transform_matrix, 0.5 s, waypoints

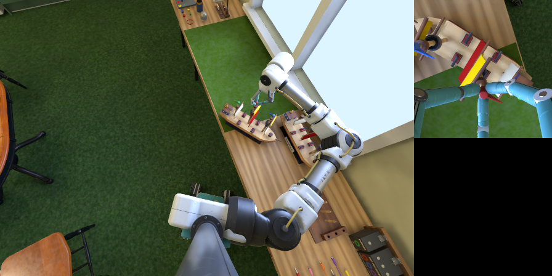R 616 -142 328, 2 7 -100, 36 93 8, 8, tips 0 -11 200, 10 5 200, -8 5 200. Base. Camera 34 4 1194, 35 8 -93, 21 -98 0
matrix: -0.934 0.356 0.023 0.616 0.357 0.931 0.074 -0.142 0.005 0.077 -0.997 0.328; gripper: 0.008; thumb: 0.000 -0.011 0.200; index: 0.010 0.005 0.200; middle: -0.008 0.005 0.200
base: 0.000 0.000 0.000

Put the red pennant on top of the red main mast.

matrix: -0.934 0.353 0.047 0.614 0.356 0.924 0.140 -0.147 0.006 0.147 -0.989 0.327; gripper: 0.000; thumb: 0.000 -0.006 0.199; index: 0.006 0.002 0.199; middle: -0.005 0.003 0.198
